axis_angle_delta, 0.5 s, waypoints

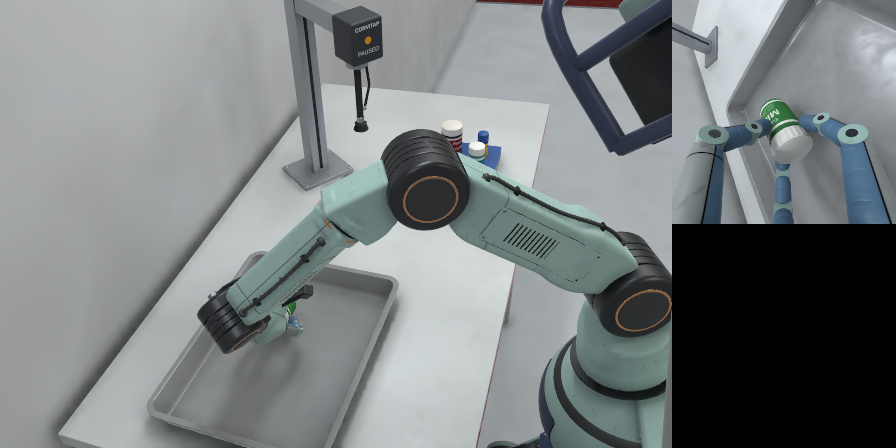R 531 -5 77, 3 -72 -70, -3 70 -72, 38, tips 0 -24 144, 26 13 145, -25 13 146. Camera 176 775 950, 22 -75 -63, -97 -21 -8

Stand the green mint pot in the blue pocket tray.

position: -3.9 -6.8 3.1; rotation: 0.70 -0.06 -0.71 13.9; gripper: 2.3; thumb: 0.0 1.1 -0.5; index: -2.9 -0.8 -1.4; middle: 2.8 -0.9 -1.4
